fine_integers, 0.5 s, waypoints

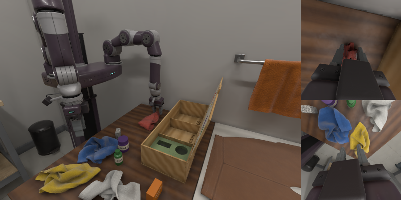R 333 -318 191, 0 0 -100, 71 -70 0, 36. L 401 228 29, 0 21 -98, 100 -1 0, 43. Base. Camera 813 -585 532, -46 79 -41, 87 50 -1
33327,-31792,19095,-28963,-12152,-38,3632,40094,22759,2923,-21190,-21075,-2253,4278,0,0,0

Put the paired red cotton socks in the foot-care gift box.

33287,-31883,19062,-28960,-12152,-42,3632,40094,22759,6423,-21140,-21082,-2293,4500,-10,5,11
